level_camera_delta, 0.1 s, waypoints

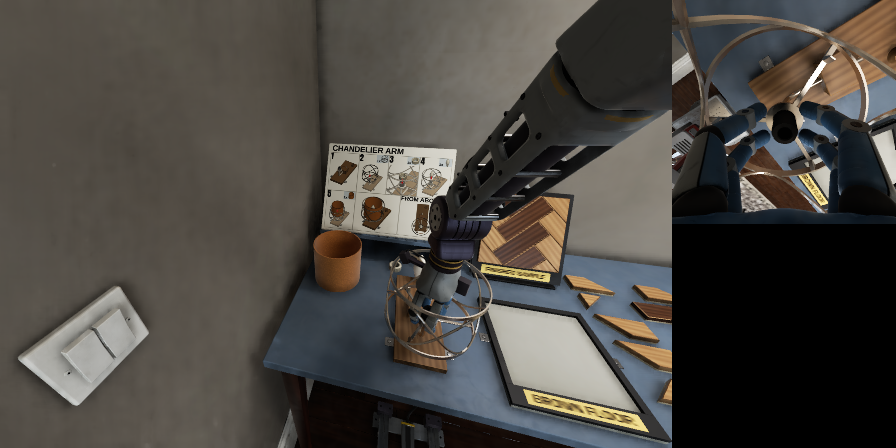R 205 460 360, 0 100 0, 66 0 75, 36, tips 18 -26 147, 18 25 146, -18 25 147, -18 -25 146. Base. Camera 590, 0 53 85, 100 0 0

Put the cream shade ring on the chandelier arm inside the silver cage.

R500492500500493500500t500501500i500500500m500500500r500500500 B499500500
